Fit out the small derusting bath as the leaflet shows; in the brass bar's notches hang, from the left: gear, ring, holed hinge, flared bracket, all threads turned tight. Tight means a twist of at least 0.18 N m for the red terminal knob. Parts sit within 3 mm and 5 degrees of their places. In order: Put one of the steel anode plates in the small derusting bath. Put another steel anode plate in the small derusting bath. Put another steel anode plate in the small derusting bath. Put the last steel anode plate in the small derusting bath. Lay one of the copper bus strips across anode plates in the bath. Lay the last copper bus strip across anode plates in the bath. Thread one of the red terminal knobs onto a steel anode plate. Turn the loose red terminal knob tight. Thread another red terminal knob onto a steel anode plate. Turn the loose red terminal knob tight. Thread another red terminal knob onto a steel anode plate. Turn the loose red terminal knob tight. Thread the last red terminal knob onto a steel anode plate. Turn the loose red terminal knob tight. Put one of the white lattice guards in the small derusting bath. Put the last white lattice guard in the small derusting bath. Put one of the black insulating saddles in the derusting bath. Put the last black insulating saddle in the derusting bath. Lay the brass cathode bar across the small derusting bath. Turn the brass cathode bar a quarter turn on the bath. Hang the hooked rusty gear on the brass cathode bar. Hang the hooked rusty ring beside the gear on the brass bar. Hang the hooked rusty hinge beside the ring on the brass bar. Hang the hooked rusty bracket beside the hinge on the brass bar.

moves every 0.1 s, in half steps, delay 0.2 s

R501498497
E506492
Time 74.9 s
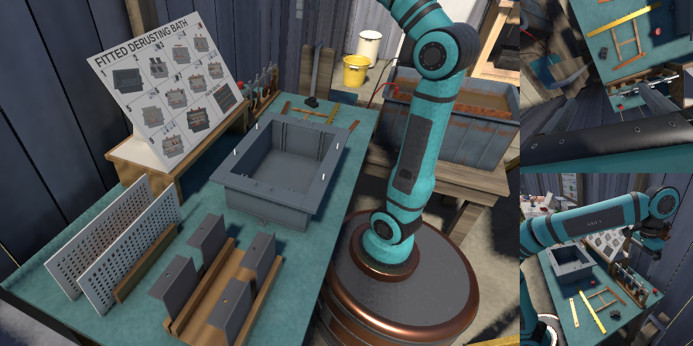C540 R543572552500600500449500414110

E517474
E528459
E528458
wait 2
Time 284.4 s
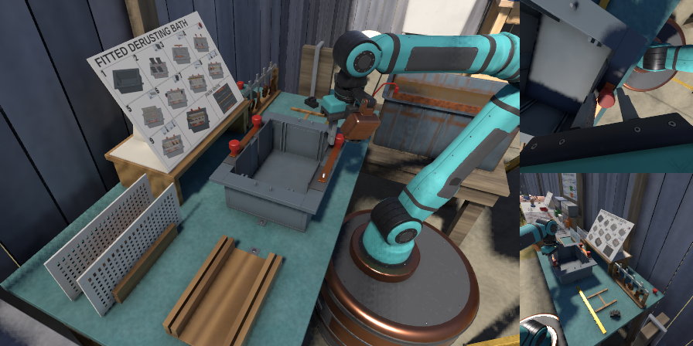C540 R556620428499600500592501540037

R501498498501440498500
hold
hold
R500500500
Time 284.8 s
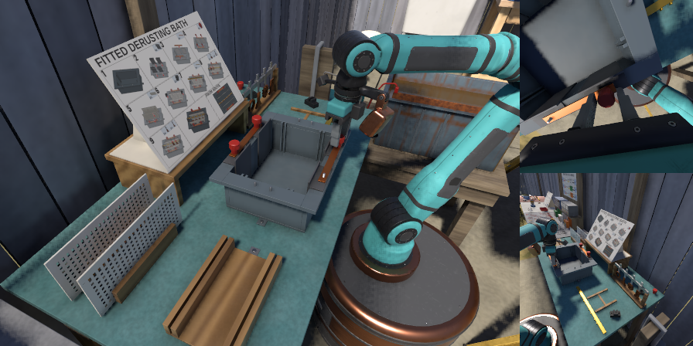C540 R556620428500600500562500579037

hold
R500500500500500500463
hold
hold
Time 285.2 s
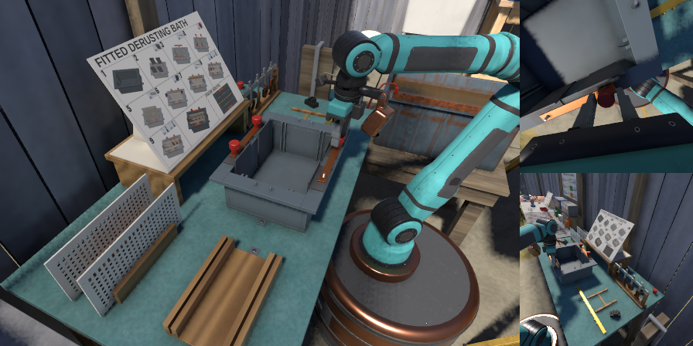C540 R556620428500600500559500581035

hold
R502498499500508500500
R502498499500546500500
R502498499500590500500
R502498499500626500500
R501498499500644500500
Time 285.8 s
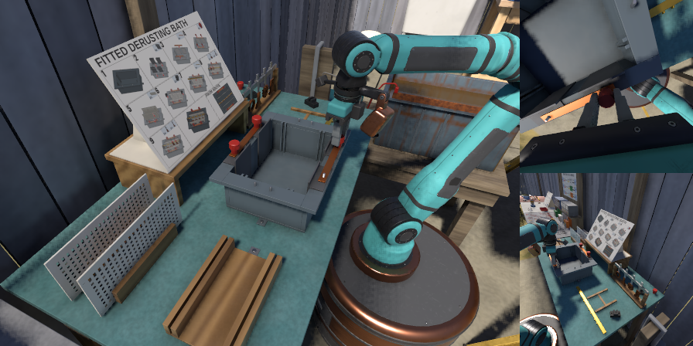C540 R556620428500600500563500578027

R501498498500650500500
R501498498500652500500
R500498498500654500500
R500498498500654500500
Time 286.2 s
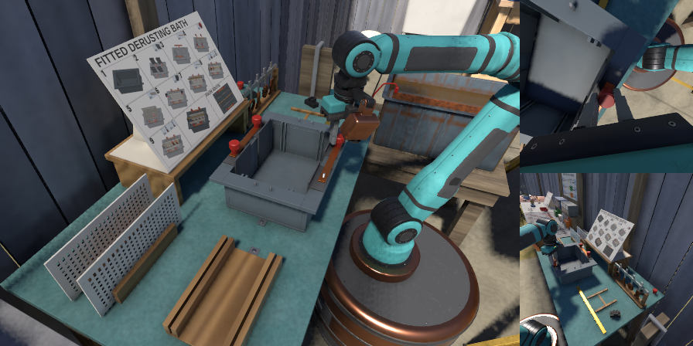C540 R556620428500600500598500521027

R500498498500654500500
R499498498500654500500
R500498500500654500500
R500498500500654500500
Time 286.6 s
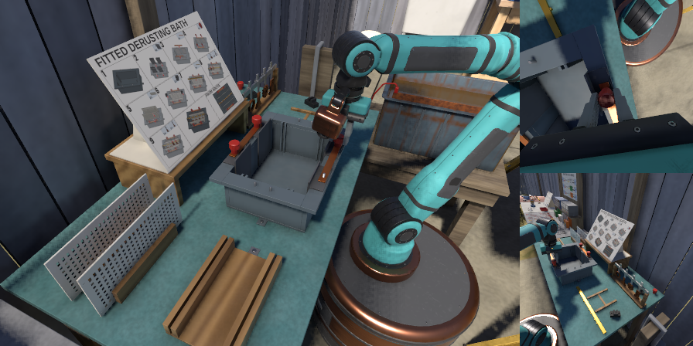C540 R556620428500600500583500444027

R500498500500654500500
R500498500500656500500
R500498500500656500500
R500498500500656500500
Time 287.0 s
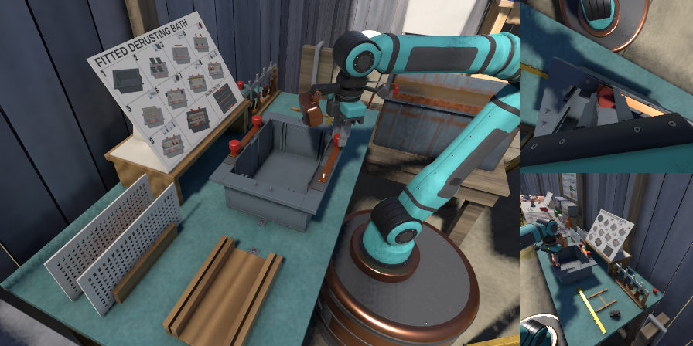C540 R556620428500600500517500401027

R500498500500654500500
R500498500500654500500
R500498500500654500500
R500498500500654500500
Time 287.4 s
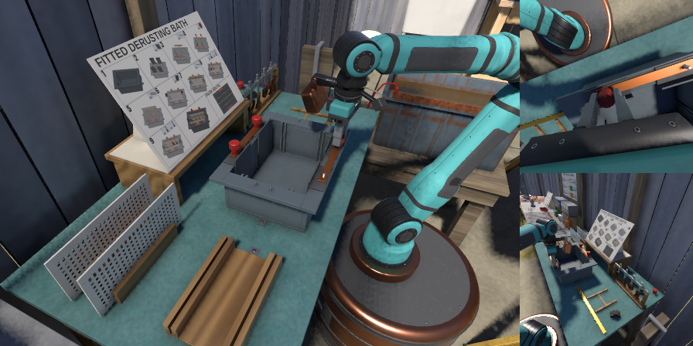C540 R556620428500600500440500420027

R500498500500654500500
R500498500500654500500
R500498500500654500500
R500498500500654500500
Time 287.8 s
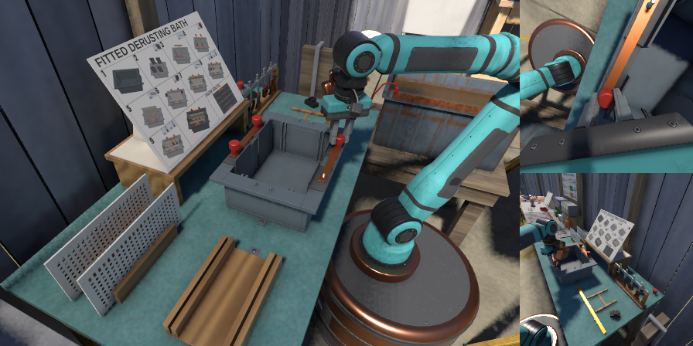C540 R556621428500600500401500488027

R500498500500654500500
R500498500500648500500
R500496500500610500500
R502496501500566500500
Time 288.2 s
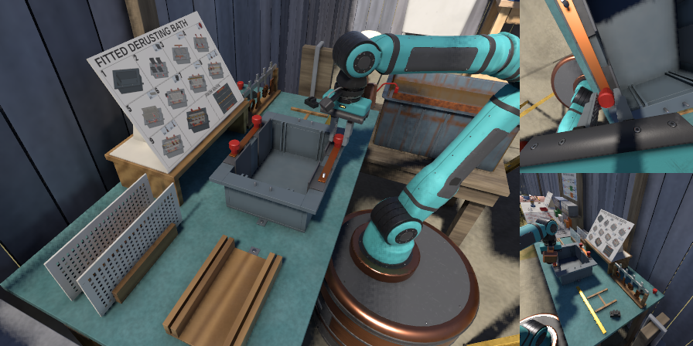C540 R556621428500600500422500563027

hold
hold
hold
hold
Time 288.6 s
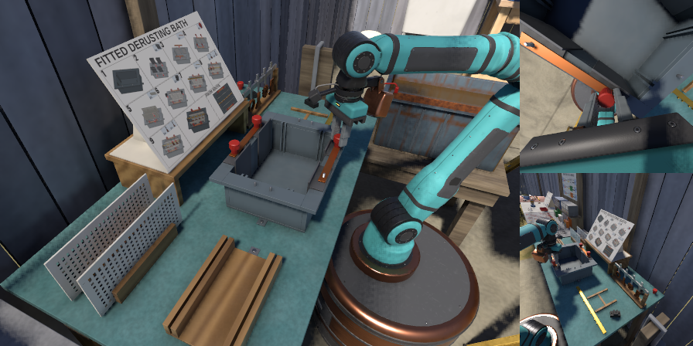C540 R556621428500600500460500591027

R502496501500500500510
hold
R501498498
hold
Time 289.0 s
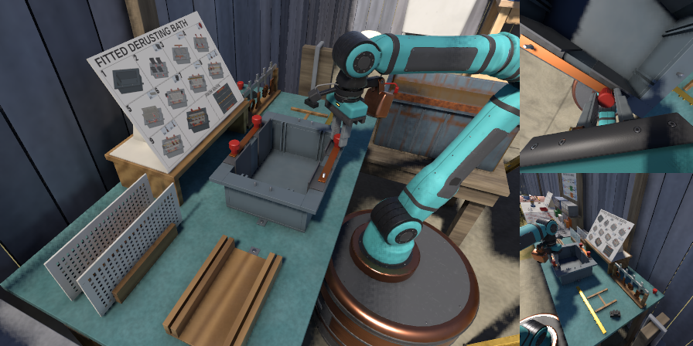C540 R556620428500600500461500592037

R501500498500492500500
R501500498500456500500
R501498498500414500500
R501498498500378500500
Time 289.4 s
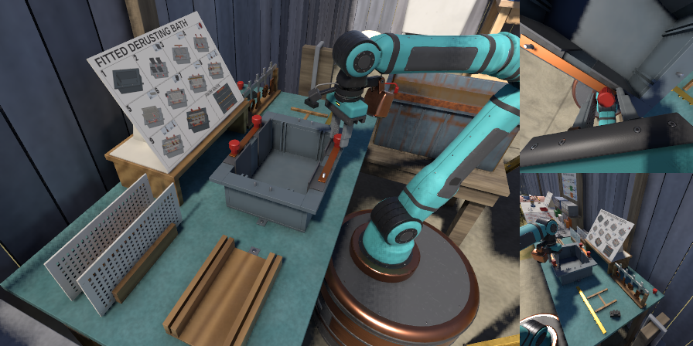C540 R556620428500600500461500592037

R500498500500360500500
R500500500500354500500
R500500500500352500500
R502500499500350500500
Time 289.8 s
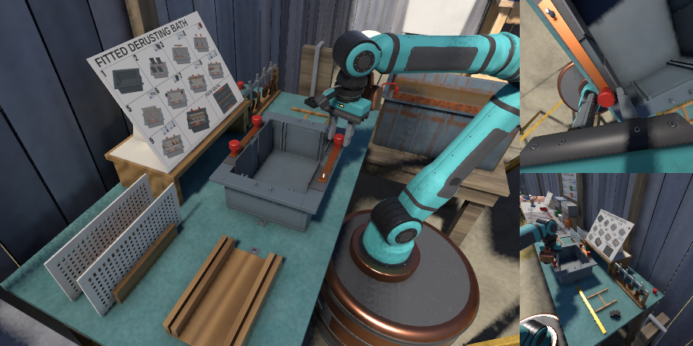C540 R556620428500600500421500561037

R501498498500350500500
R502498498500350500500
R500498498500350502500
R500498500499350502500
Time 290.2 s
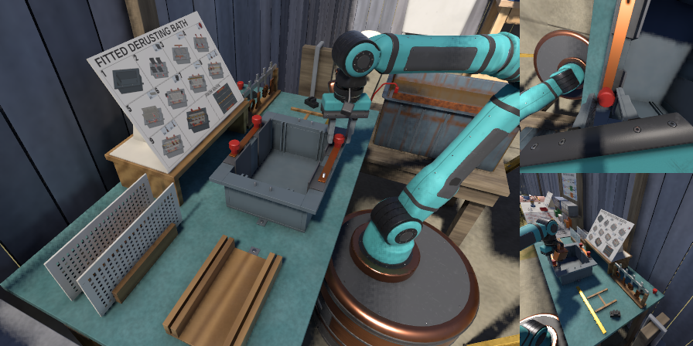C540 R556620428500600500401500488037

R500498500499350502500
R501498498500350500500
R502500499500352500500
R502500499500352500500
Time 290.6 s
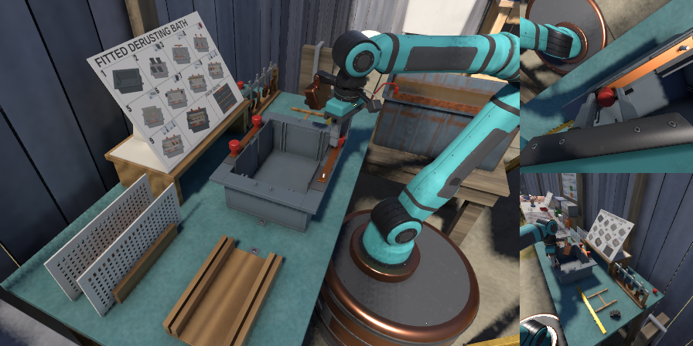C540 R556620428500600500438500421037

R500500500500352500500
R500498500500350502500
R500498498500350502500
R501498498500350500500
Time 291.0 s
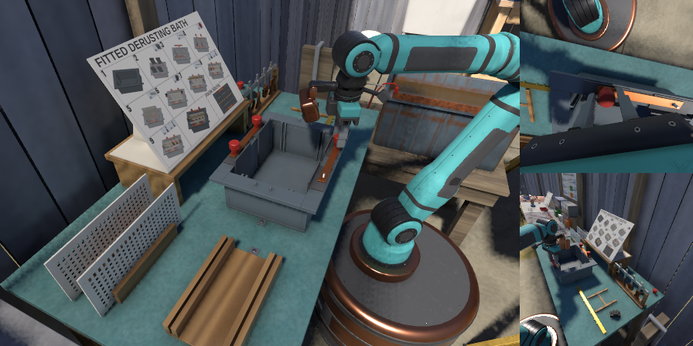C540 R556620428500600500511500401037

R501498498500350500500
R501498498500350500500
R502498499500350500500
R502500499500350500500
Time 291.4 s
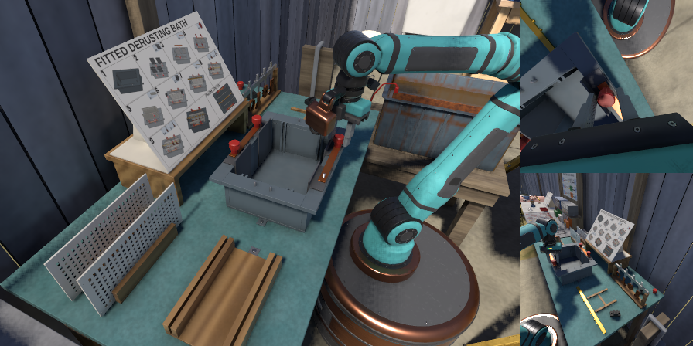C540 R556620428500600500578500438037

R500500500500352500500
R500500500500352498500
R500498500500352498500
R501498498501350498500
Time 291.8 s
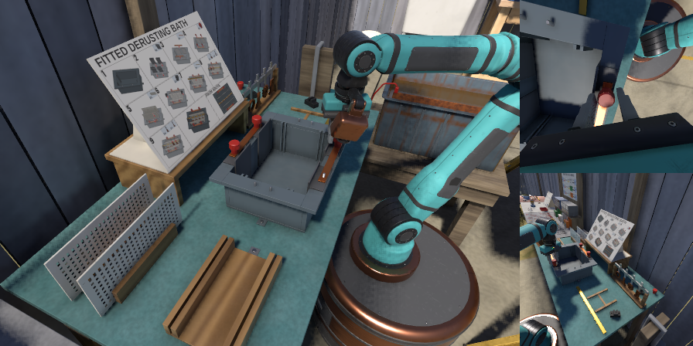C540 R556620428499600500599501511037

R501498498500354500500
R501498498500376500500
R502500499500404500500
R500500500500442500500
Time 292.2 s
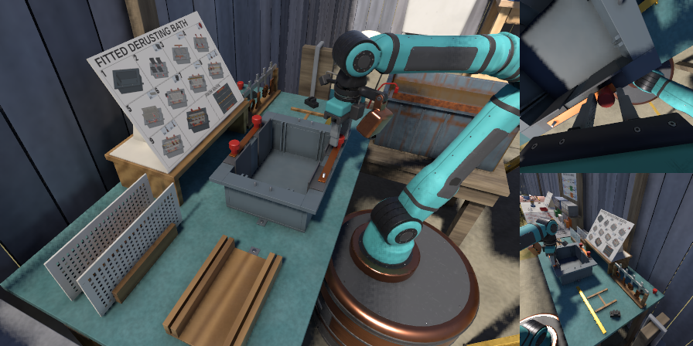C540 R556620428500600500563500578037

R499500498500470500500
hold
hold
hold
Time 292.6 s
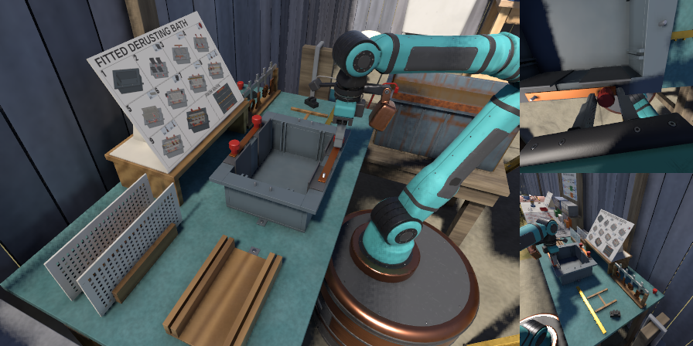C540 R556620428500600499526501596037

R502498499502500499463
hold
hold
R502498500500500500500
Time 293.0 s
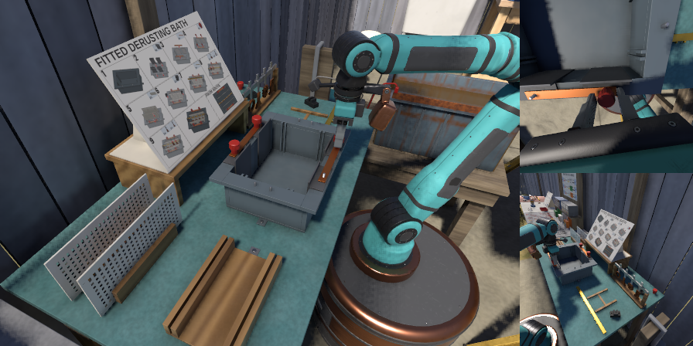C540 R556620428500600500525500597029

R502498500500506500500
R502498500500542500500
R502498499500586500500
R502498499500622500500
R502498499500640500500
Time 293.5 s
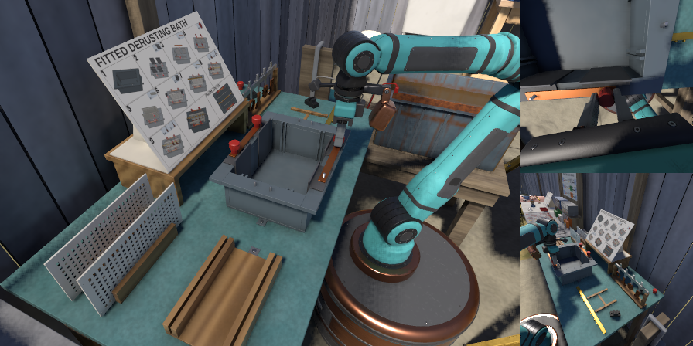C540 R556620428500600500529500596026

R502498499500648500500
R501498499500650500500
R501498498500650500500
R501498498500650500500
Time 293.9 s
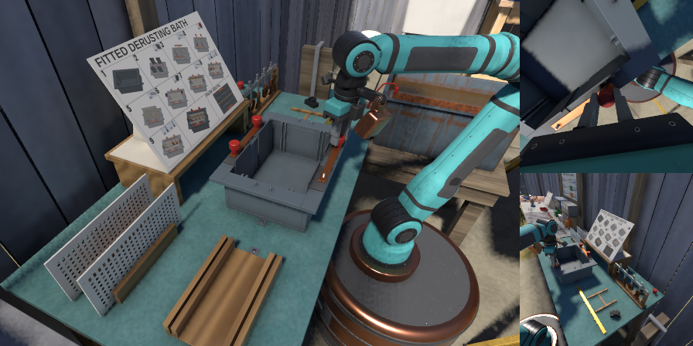C540 R556620428500600500581500558026

R500498500500650500500
R500498500500650500500
R500498500500650500500
R500498500500650500500
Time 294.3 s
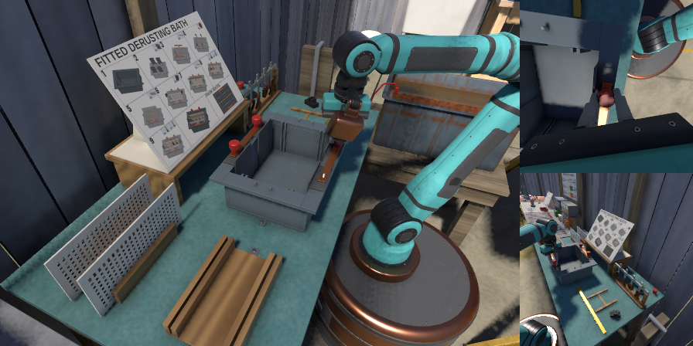C540 R556620428500600500599500483026

R500498500500650500500
R500498500500650500500
R500498500500648500500
R500498500500648500500
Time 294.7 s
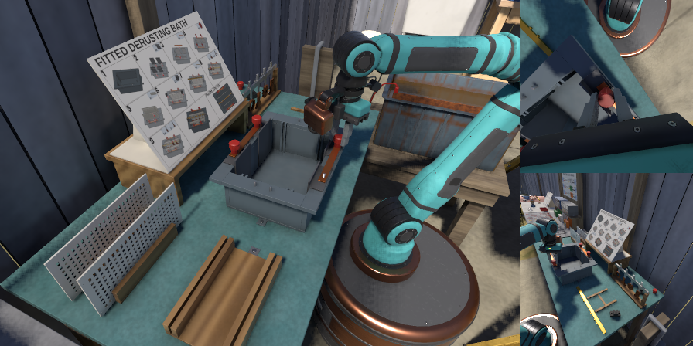C540 R556621428500600500558500419026

R500498500500650500500
R500498500500650500500
R500498500500650500500
R500498500500650500500
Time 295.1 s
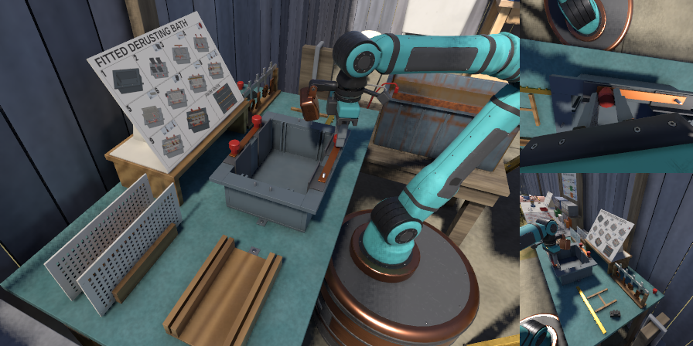C540 R556621428500600500484500401026

R500498500500650500500
R500496500500650500500
R500496500500650500500
R500496500500650500500
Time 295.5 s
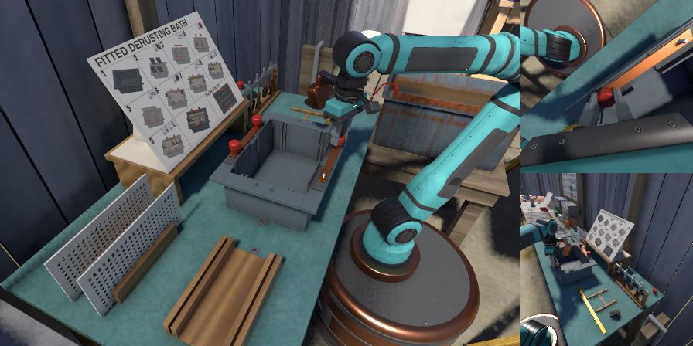C540 R556621428500600500419500441026

R500496500500650500500
R500496500500646500500
R500496500500624500500
R500496500500596500500
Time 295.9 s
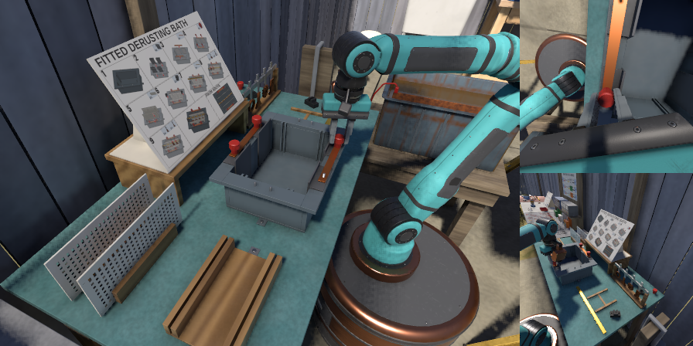C540 R556621428500600500401500515026

R500496500500562500500
hold
hold
hold
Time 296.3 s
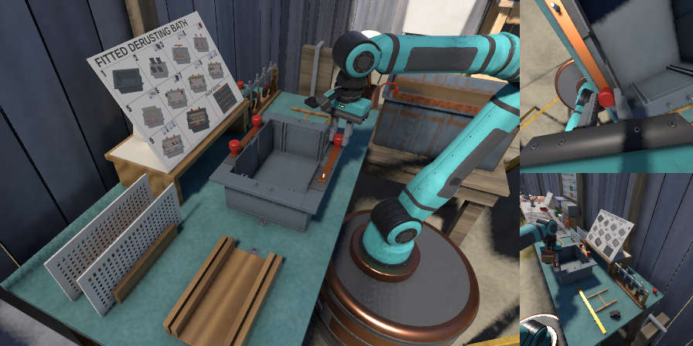C540 R556621428500600500424500565027

hold
hold
R499498499500502500511
hold
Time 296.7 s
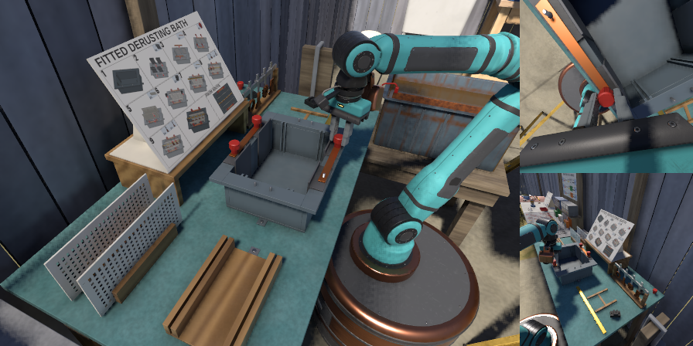C540 R556621428500600500429500570027

hold
R501498499
hold
hold
hold
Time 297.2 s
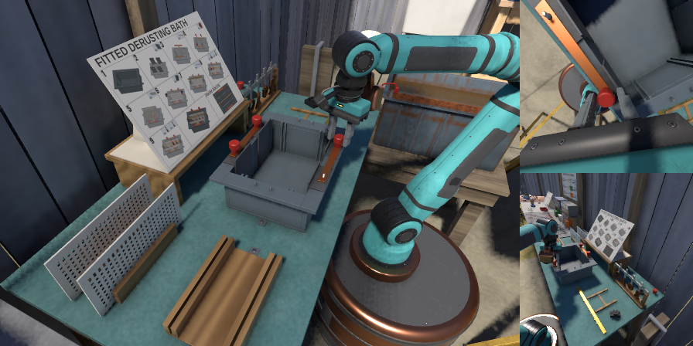C540 R556620428500600500429500571038

hold
R501484499
R500464503
R499438518
R497418542
R496414572
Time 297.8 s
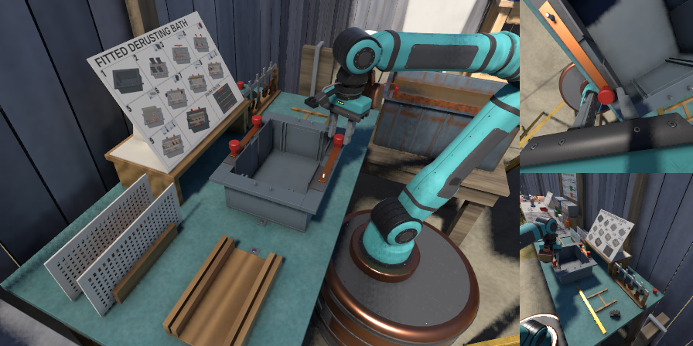C540 R556618428500600500429500571038

R491418596
R491426610
R490434615
R493444600
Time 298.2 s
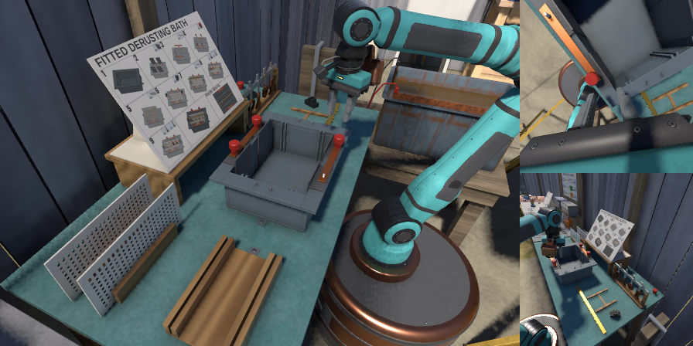C540 R555605438500600499429501571038

R495458578
R498474549
R500486525
hold
